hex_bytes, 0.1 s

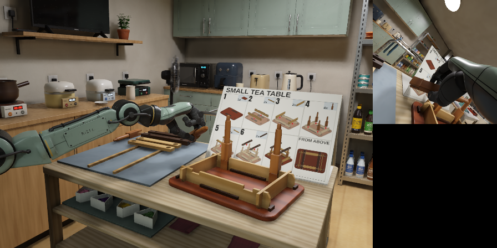R 32 254 1003, 61 74 28, 58 -67 46, 21, tips 20 35 148, 31 75 150, 8 76 150, -13 52 68. Base. Camera 381, 0 22 98, 100 -2 0

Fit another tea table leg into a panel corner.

7B77EA7D07D07F9769F1F800800800800800800800800800800800800800800800
